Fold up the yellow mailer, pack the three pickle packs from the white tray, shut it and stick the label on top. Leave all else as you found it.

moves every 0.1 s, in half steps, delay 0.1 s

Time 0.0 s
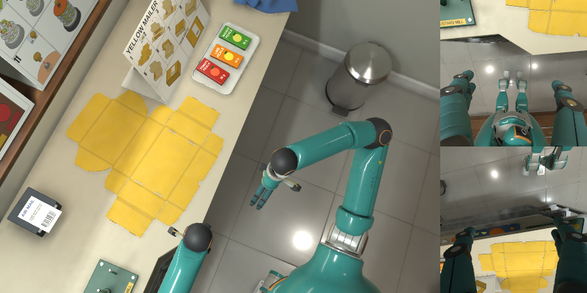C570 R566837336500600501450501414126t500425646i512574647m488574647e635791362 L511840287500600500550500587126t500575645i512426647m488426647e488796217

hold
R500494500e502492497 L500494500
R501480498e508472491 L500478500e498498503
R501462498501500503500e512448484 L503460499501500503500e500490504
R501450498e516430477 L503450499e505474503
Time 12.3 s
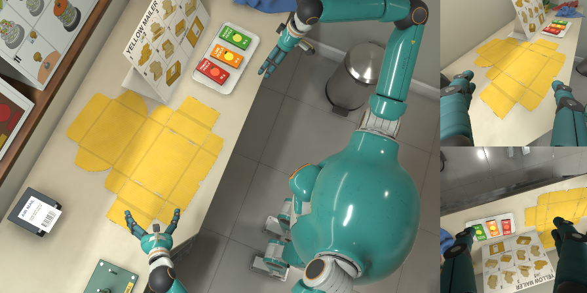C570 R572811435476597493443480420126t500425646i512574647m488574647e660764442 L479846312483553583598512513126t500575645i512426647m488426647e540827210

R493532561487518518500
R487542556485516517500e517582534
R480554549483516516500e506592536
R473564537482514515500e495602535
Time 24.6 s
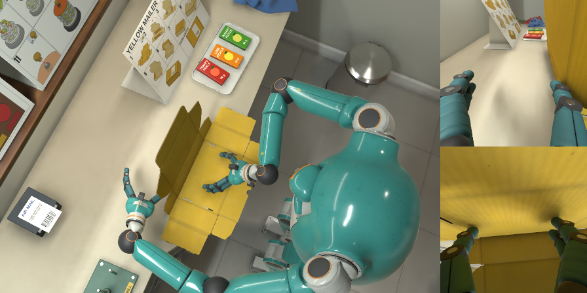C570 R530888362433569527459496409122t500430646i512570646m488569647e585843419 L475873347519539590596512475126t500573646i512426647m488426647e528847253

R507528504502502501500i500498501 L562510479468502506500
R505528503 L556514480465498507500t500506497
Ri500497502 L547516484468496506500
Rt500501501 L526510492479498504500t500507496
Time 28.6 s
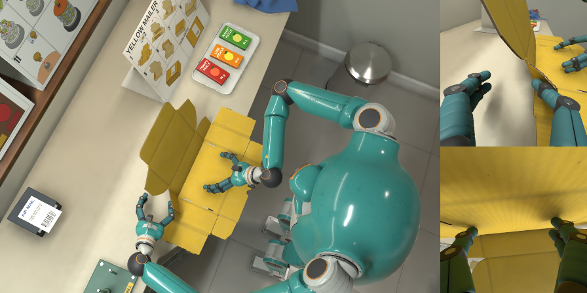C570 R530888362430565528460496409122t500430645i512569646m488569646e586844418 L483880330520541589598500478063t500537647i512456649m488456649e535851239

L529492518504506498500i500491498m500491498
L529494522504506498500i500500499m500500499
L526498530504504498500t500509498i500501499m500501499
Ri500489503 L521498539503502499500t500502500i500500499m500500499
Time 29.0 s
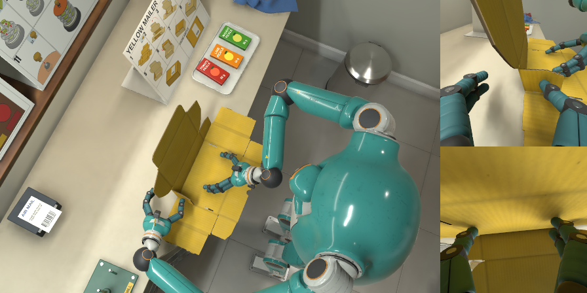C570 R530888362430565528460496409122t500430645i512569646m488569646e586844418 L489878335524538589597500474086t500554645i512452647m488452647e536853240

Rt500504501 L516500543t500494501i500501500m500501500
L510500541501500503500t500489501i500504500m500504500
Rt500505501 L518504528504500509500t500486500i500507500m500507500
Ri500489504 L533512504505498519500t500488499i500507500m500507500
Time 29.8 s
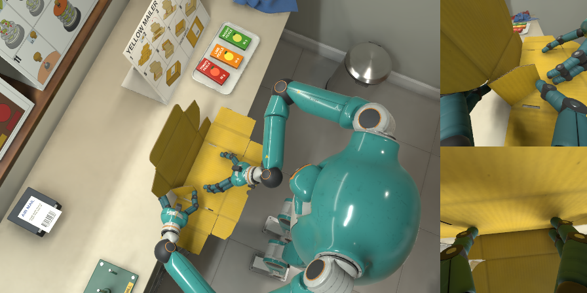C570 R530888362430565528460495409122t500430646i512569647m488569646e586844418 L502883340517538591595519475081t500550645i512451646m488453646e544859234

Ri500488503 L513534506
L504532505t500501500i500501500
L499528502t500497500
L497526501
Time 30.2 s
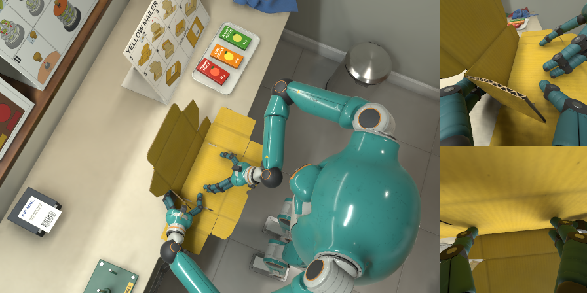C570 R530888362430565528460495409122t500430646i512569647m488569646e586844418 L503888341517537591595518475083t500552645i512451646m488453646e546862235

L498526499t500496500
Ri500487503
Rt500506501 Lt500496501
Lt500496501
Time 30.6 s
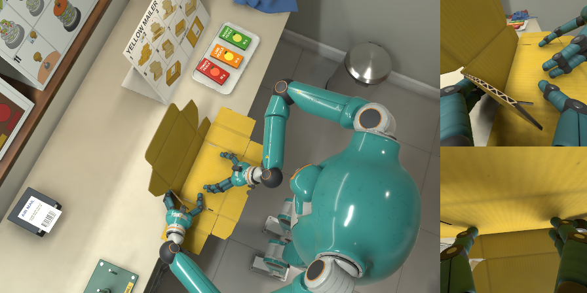C570 R530888362429565528460496409122t500430646i512569647m488569646e586844418 L504888341519536591596515475081t500551645i512451646m488453646e546862236

hold
R508512502 L496524500t500495501
R514484504i500488502m500499500 L495528501498498508500
R514466508493508496500t500502501i500493501e496486507 L496530500
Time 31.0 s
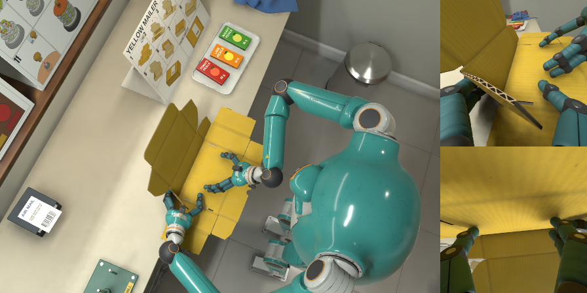C570 R532886362431567528459495409112t500435646i512560648m488568647e586844419 L503888341519536591596513475081t500551645i512452646m488453646e546862236

R504458512481518500500i500500499m500499500 Lt500494501
R502466513468530499500t500498499i500505498m500498500
R504474516457538497500m500499500 Lt500493501i500501500
R505478522453542497500t500501500i500501500m500498501 L497530501
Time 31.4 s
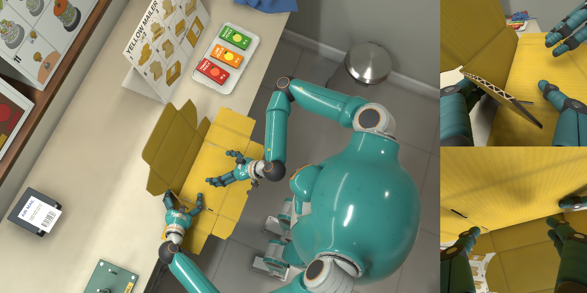C570 R534879364437573525442477422115t500433646i512564647m488566647e589844422 L503888341519536591596513474081t500551645i512452646m488453646e546862236

R506478525452544499500t500501500i500500499m500499500
R506480525452542499500t500503500i500499500m500498500 Lt500492501
R508482529452542499500t500506501i500496501m500496501 Li500502500
R509484531452542499500t500501500i500499500m500499500
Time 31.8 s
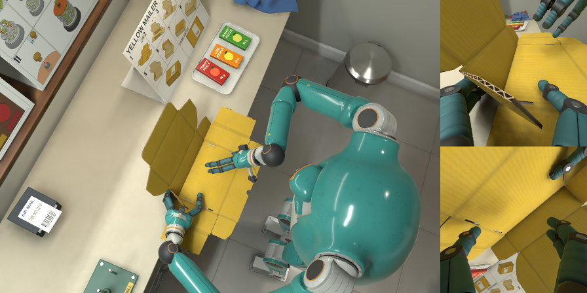C570 R536874369444581516422454457110t500436646i512563647m488564647e597850425 L503888341520536591596513474081t500550646i512452646m488453646e546862236

R508484533453542500500t500504501i500495501m500496501 Lt500491500
R509486536453542500500t500501499i500499499m500498499e552522518
R510488537452542499500t500503500i500497500m500498500 Li500501501
R510488537451542500500t500509501i500492501m500493501
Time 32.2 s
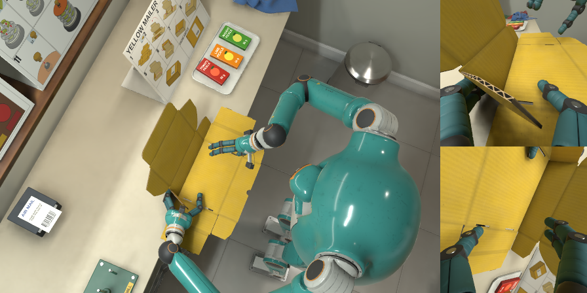C570 R539871376447585503415447502104t500439646i512559647m488561647e609856429 L504888341520536591596513474080t500550645i512452646m488453646e546862236

R509490538452542499500t500501500i500498500m500499500 Lt500491501i500502501
R509492538452542499500t500504500i500495500m500495500
R509492538452542499500t500498499i500502499m500499499 Lt500490501
R509494538452544499500t500500499i500499500 Li500502500
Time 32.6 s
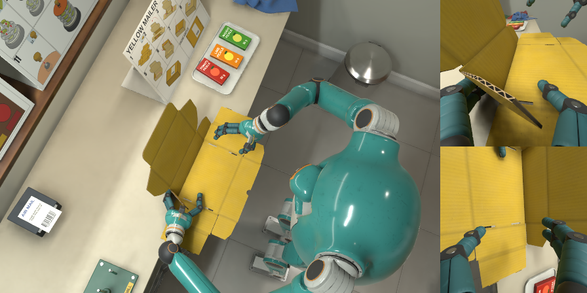C570 R542868385445582487425458551095t500443646i512555647m488556647e622862429 L504888341520536591596513474080t500550646i512452647m488453646e546862236

R508494537451544500500t500506500i500495500m500496500
R508496537452542501500t500501500i500499500m500499500 Lt500490500
R506498536453542500500t500504500i500497500m500497500
R505500534452542499500t500499500i500500499m500499500
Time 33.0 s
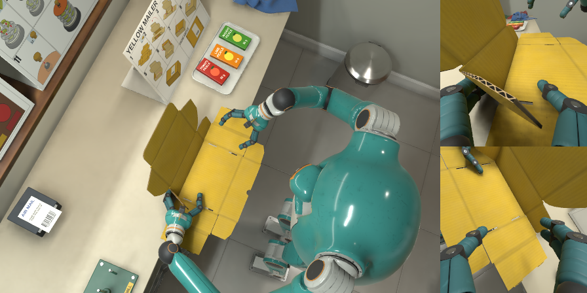C570 R544866392439575477448483584089t500447646i512552647m488554647e634869424 L504889341520536591596513474079t500549646i512453647m488453646e546862236

R504500533452542499500t500504500i500496500m500497500 Lt500490500
R502502532456532499500t500500499i500499500m500499500 Li500501499
R498504529464518502500t500499499i500502500
R492512533475492506500 Lt500490500
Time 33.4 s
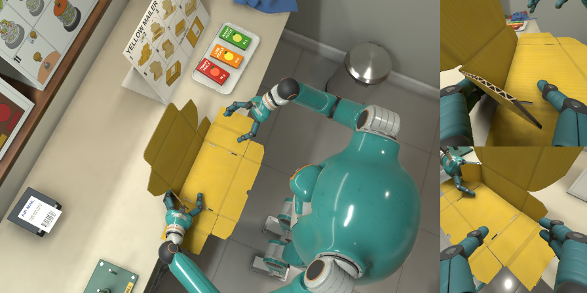C570 R545866398433568469465508593087t500447645i512551647m488553647e642875417 L504889341520536591596513474079t500549645i512453646m488453646e546862236

R480520537491462511500
R469530544499444513500e476478532 Lt500490500
R457538548502438515500e450474533
R452542548502438515500e431468533
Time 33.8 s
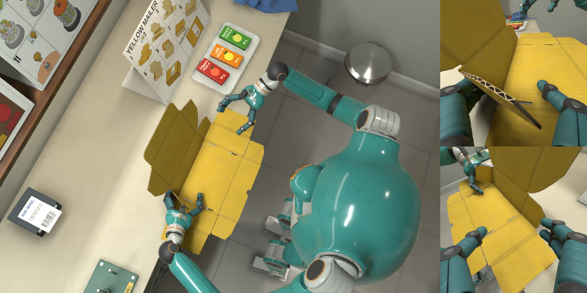C570 R540871406444560443433507574090t500446645i512553647m488553647e637871423 L504889341520536591596513474079t500549645i512453646m488453646e546862236

R450544547502440515500e414458530 Lt500490501i500501501
R461536537502454513500
R480518518501478505500
hold
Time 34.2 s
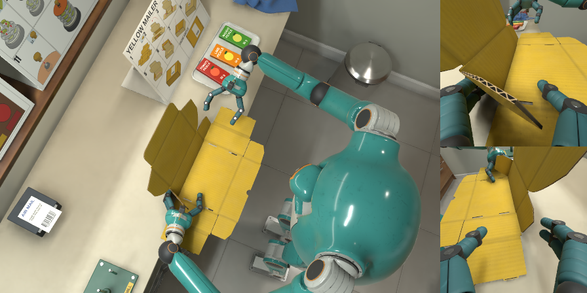C570 R533877412460556427412500548090t500446645i512553647m488553647e624864427 L504889341520536591596513474079t500549646i512453647m488453646e546862236

hold
Lt500489500
R496504502500500500500 Li500501500
R495506497 Li500501500
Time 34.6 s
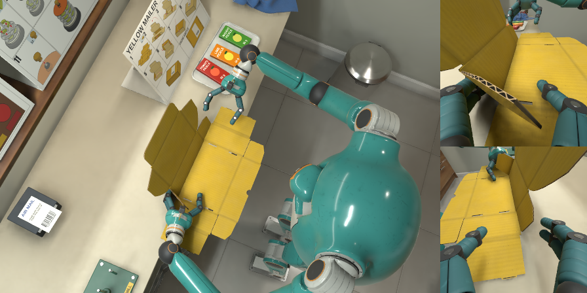C570 R533877412460556427412500548090t500446645i512553647m488553647e624864427 L504889341520536591596513474079t500549646i512453647m488453646e546862236

R483524471 Li500501500
R470542445 Li500501500
R478540444 Li500501500
R494522459 Li500500499
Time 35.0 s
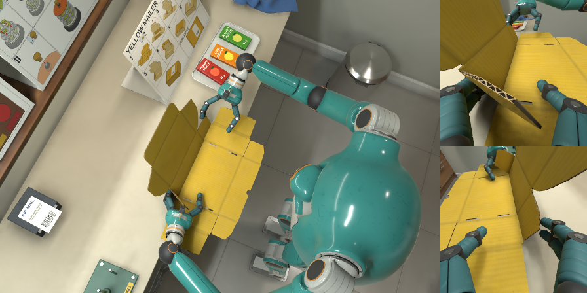C570 R530883403460556427412500548090t500446645i512553647m488553647e622867423 L504889341520536591596513474079t500549646i512453647m488453646e546862236

R522500471 Li500500499
R543484475 Li500499500
R549478469 Li500500501
R542480458
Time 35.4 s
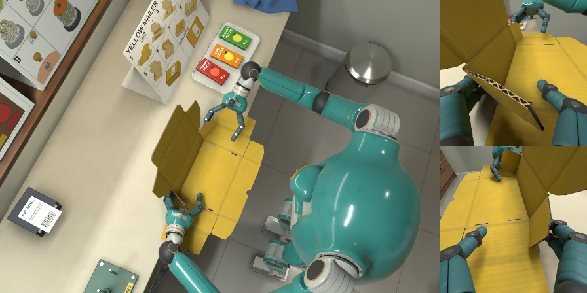C570 R537881397460556428413500549091t500446645i512555646m488553647e630871421 L504889341520536591596513474079t500548645i512452646m488453646e546862236

R523482446i500497500
R502486438
R482492437i500496501
R470498442i500496501
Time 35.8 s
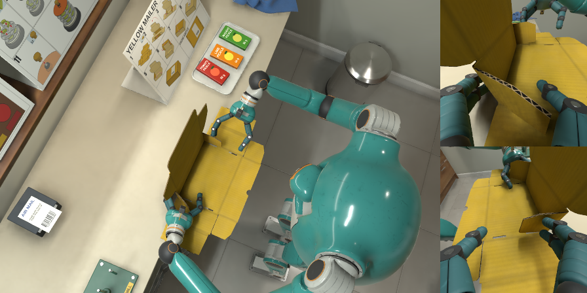C570 R539878384460556428413500549090t500446645i512554646m488553647e632874417 L504889341520536591596513474079t500548645i512452647m488453646e546862236

R477500465i500496501 Lt500490500
hold
Ri500499500
R496504502 Li500500499
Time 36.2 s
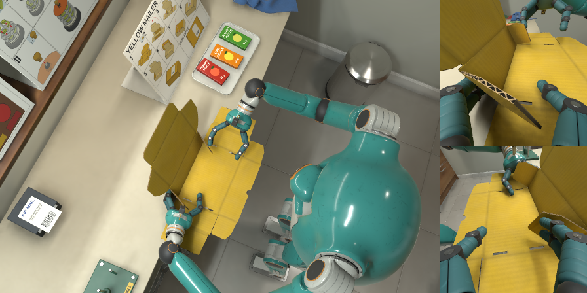C570 R537878379460556428412500548089t500446645i512551647m488553647e629874416 L504889341520536591596513474079t500548645i512452647m488453646e546862236

Ri500501500
hold
R495504501i500502499
R492506502 Li500501500
Ri500503499
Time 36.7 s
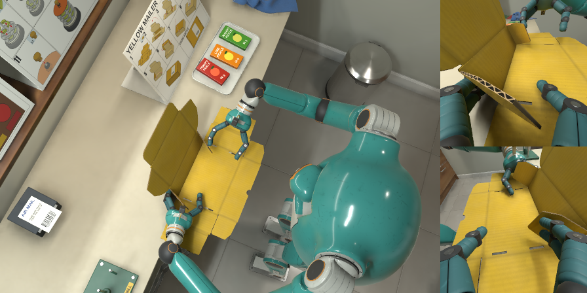C570 R537878379460556428412500548089t500446645i512551646m488553647e629874416 L504889341520536591596513474079t500548645i512452646m488453646e546862236

Ri500503500 Lt500491500
hold
Ri500503500 Lt500491501
R502500508497502501500 Li500501501
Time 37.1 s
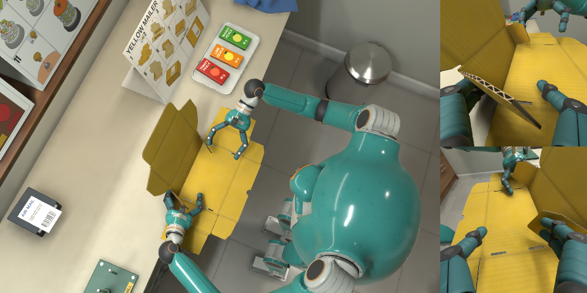C570 R536878379460556428412500548090t500446645i512553646m488553647e629874415 L504889341520536591596513474079t500549645i512452646m488453646e546862236

R520490533489508503500i500502500
R537482555482512503500
R546484556479514504500e562514493
R548488541479516504500i500499500
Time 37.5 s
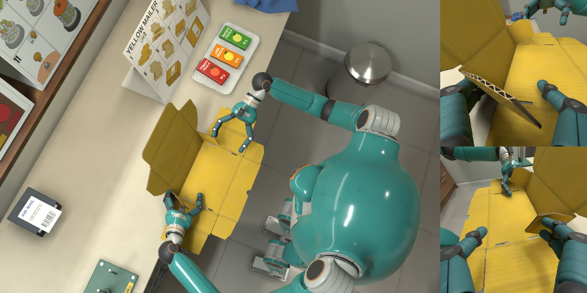C570 R543875388453547425417503555090t500446645i512554646m488553647e638876416 L504889341520536591596513474080t500549646i512452647m488453646e546862236

R548494517481516505500
R552498499482514503500 Li500502500
R569504479482514503500
R585506465482514503500
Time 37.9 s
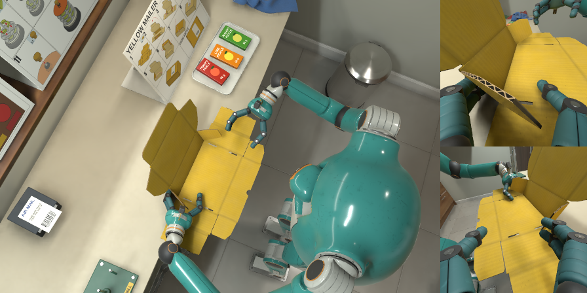C570 R556874389443535426423509563090t500446645i512554646m488553647e655880408 L504889341520536591596513474079t500549646i512452647m488453646e546862236

R587506457484514504500e606510414 Lt500490500
R580508453485512502500e594500410
R574514444487508502500e589492407
R567520435489506503500 Lt500491500
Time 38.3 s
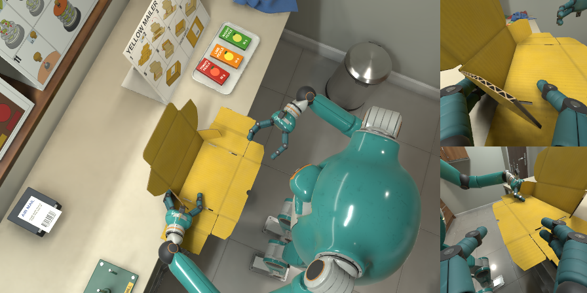C570 R575875378435526428429514569090t500446645i512554646m488553647e677880388 L504889341520536591596513474079t500549646i512453647m488453646e546862236

R559526426490506501500
R550530421490506501500
R535534423490506501500 Li500501499
R519536430490504501500
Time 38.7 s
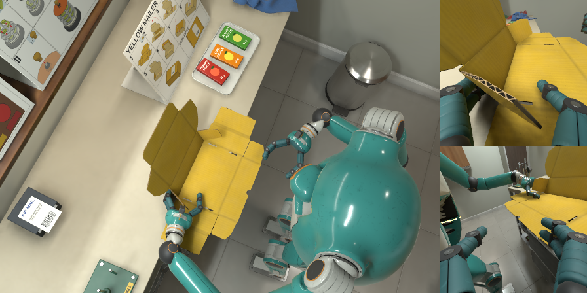C570 R586881361431520430433519571090t500446645i512554646m488553647e692873366 L504889341520536591596513474079t500549645i512453647m488453646e546862236

R497538440e504488439
R480540444
R470546442498498499500
R466550440
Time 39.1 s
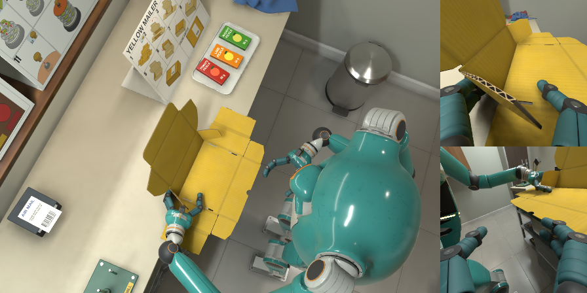C570 R584890347431517430433521571090t500446645i512554646m488553647e691872355 L504889341520536591596513474079t500549645i512453646m488453646e546862236

R466542440500496500500 Li500500501
R464534443e469510474
R465520453501498498500e473508479 Li500500501
R465508462e482510499
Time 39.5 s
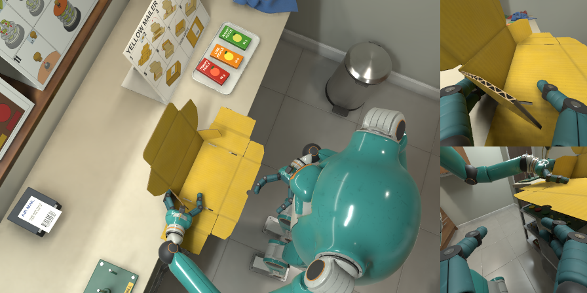C570 R577897335433517428431520570090t500446645i512554646m488553647e685874350 L504889341520536591596513474079t500549645i512452647m488453646e546862236

R461502472e480516518 Lt500492501
R456502480e472520518
R451498489e467522524
R453498493e467522531
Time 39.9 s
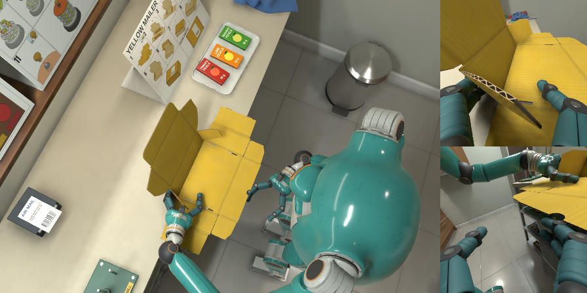C570 R568898330433517428431520569090t500446645i512554646m488553647e679878354 L504889341520536591596513474080t500549646i512452647m488453646e546862236

R471500498
R487500502
hold
Ri500499500
R497494501
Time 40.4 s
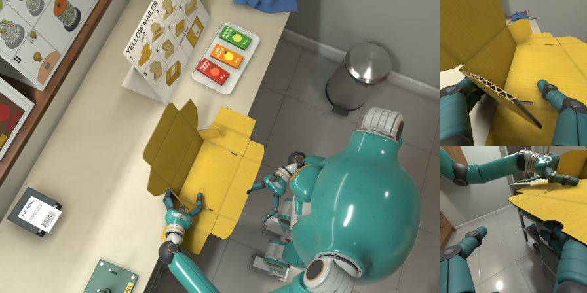C570 R564897329432517428431520570090t500446645i512553646m488553647e677880357 L504889341520536591596513474080t500549646i512452647m488453646e546862236

R499472502500498500500 Li500500499
R499450502
R490440505
R480440509
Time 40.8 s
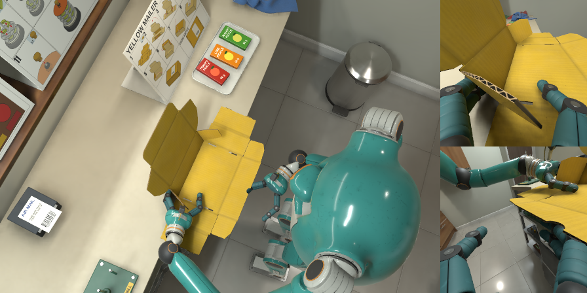C570 R564890330433517428431521569090t500446645i512553646m488553647e676880357 L504889341520536591596513474079t500549646i512452646m488453646e546862236

R471444513504500498500i500500501
R461450514509500494500 Li500501501
R454454514516500489500e432524538 Li500502501
R450458517519500484500e416526550 Lt500499500i500503501
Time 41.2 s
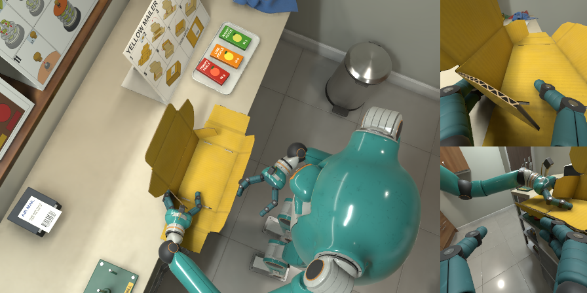C570 R558879332434523429432521570089t500446645i512552647m488553647e666884361 L503889341519536592596514475074t500543646i512450646m488453646e546862236

R446466519523498481500e396522540 Lt500501500
R441482520525500478500i500505499e385514531 Lt500502500i500503501
R439494519525500478500i500504499e385506531 Lt500504500i500504500
R445508518522500478500i500501499m500504499 Lt500504500
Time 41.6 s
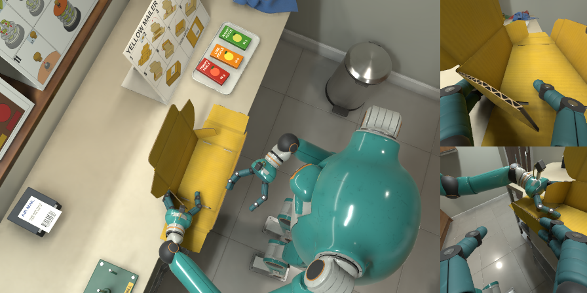C570 R547873336439543434435519573088t500446645i512553647m488549647e644887368 L503889342518535592596514475074t500543646i512451647m488453646e546862236

R465510511516500486500m500506499 Lt500505500
Lt500506500
Rm500509499 Lt500507500
Rm500510499 Lt500508500
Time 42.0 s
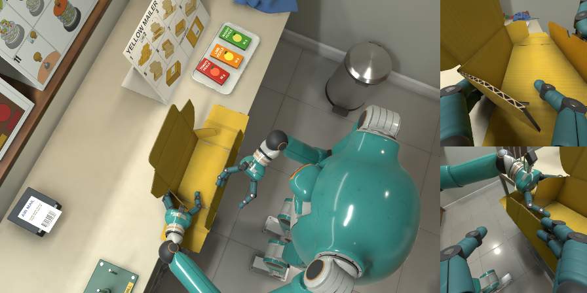C570 R542874338443554438436518575088t500446645i512553646m488548647e636887370 L503889342518535592596514476074t500544645i512453647m488453646e546862237

R500504504499498502500m500511499 Lt500509500
R512502507489494510500 Lt500509500
R525500508481492516500m500511498 Lt500510500
R537510504476494520500 Lt500511500
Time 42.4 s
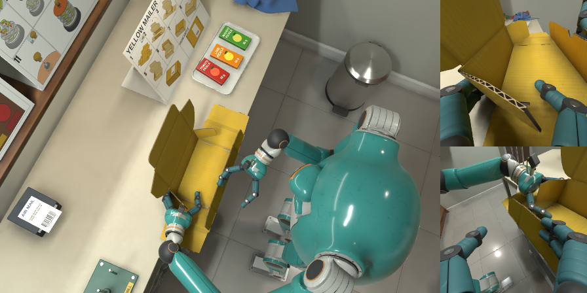C570 R545873338442545432432519571090t500446645i512553646m488553646e642887371 L503889342518535592596514476075t500545645i512453647m488453646e546862237

R547524496476496520500
R559544491476500520500 Lt500512500
R564558494477500519500m500503500e617478468 Lt500512500i500501500
R554556514484500511500m500496501 Lt500513500
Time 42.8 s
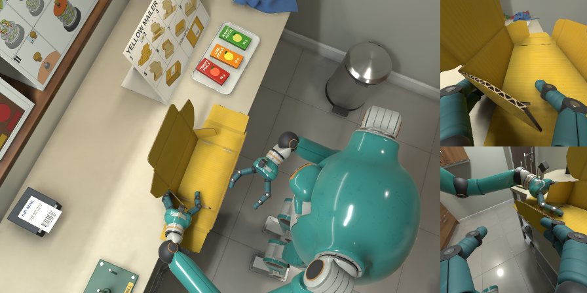C570 R557880336438523425428520566093t500446645i512552646m488560645e665885366 L502888342518535592596514476075t500546645i512454647m488453646e546862237

R542544542491500506500m500494501 Lt500513500
R539532571495500504500m500494501 Lt500514499i500500501
R541522590
R536512594501502498500e528492547 Lt500514499
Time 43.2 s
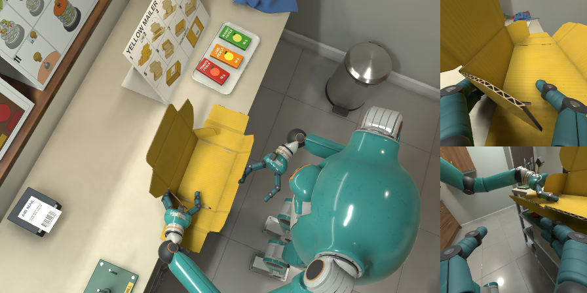C570 R567886350437517425427520566090t500446645i512553646m488554646e676882373 L502888342517535592596515476077t500547646i512453647m488453646e546862237

R532506590505502496500e522492541 Li500500499
R529500583506504494500 Lt500515499i500500499
R525492578507506492500
R521488574508508491500 Lt500515499
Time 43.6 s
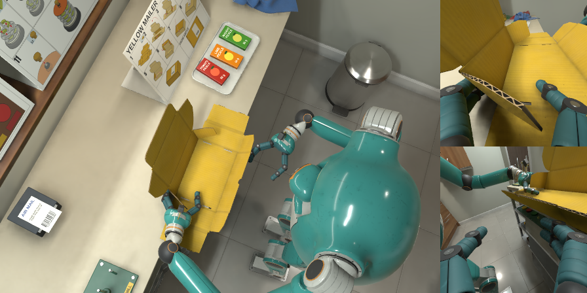C570 R574886369435522427430520569090t500446645i512553646m488554646e680879382 L502888342517535592596515476077t500547646i512453647m488453646e546862237

R517486564507508492500 Lt500516499
R509490538505504496500
R502496513
Lt500516499
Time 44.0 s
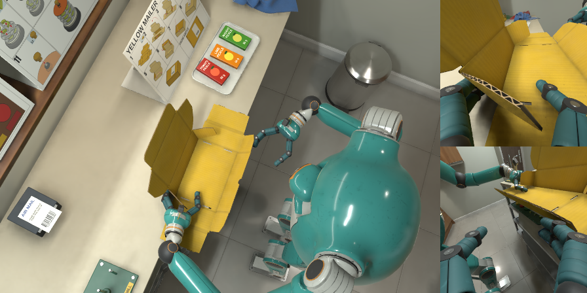C570 R576884378433528431433520572090t500446645i512553646m488554646e682878387 L502888342517535592596515476078t500547646i512453647m488453646e546862237

hold
Lt500517499
hold
R501500498 Lt500517498
Lt500510499i500501500m500501500
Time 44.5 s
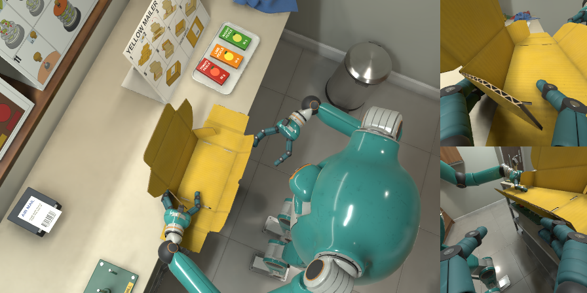C570 R576884378433527431433520572090t500446645i512553646m488554646e683878387 L502888342517535592596515476078t500548646i512453646m488453646e546862237

Lt500501500i500504500m500504500
Lt500497500i500506500m500506500
hold
hold
